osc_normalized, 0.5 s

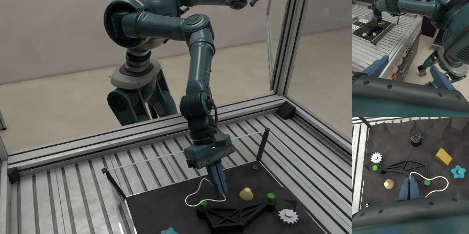R 529 -654 80, 44 -29 -85, -55 -84 0, 3. L 387 59 339, -29 -76 -58, -86 47 -18, 110. Camera 631 -1199 652, -31 77 -56, 93 38 0

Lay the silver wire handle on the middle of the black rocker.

[0.458, 0.117, -0.077, 0.011, 0.000, 0.105, 1.00, 0.000, 0.000, 0.000, 0.000, 0.000, 0.000, -1.00]
